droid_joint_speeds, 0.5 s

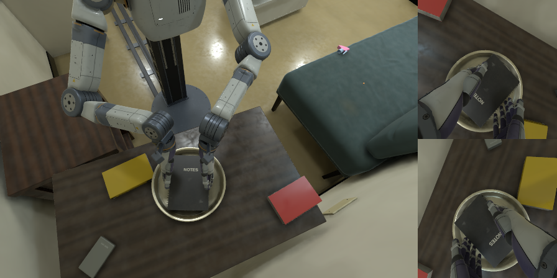R joints 39 38 -43 101 35 -85 153, 624 -202 96, 57 54 -61, 1 -75 -66, 27, tips 56 104 74, 26 141 101, 5 152 103, -17 144 99, -39 121 88. L joints 69 -5 -77 53 65 -61 109, 624 -199 95, -17 -77 -62, -65 -38 66, 28, tips 56 -104 74, 26 -141 100, 5 -152 103, -17 -144 99, -40 -122 85. Torso joints 651. Camera 793 -232 790, -34 21 -92, 47 88 3

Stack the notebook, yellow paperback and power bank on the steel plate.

[-0.02, 0.03, 0.01, 0.02, 0.01, 0.01, 0.00, 0.75, 0.000, 0.000, 0.000, 0.000, 0.000, 0.000, 0.001, 0.003, -0.002, -0.001, 0.005, -0.002, 0.000, 0.000, 0.000, 0.08, 0.05, -0.15, 0.01, 0.16, 0.07, 0.01, 0.75, 0.000, 0.000, 0.000, 0.000, 0.000, 0.000, 0.000, -0.002, -0.001, -0.002, -0.003, -0.001, 0.000, 0.000, 0.000, 0.000]
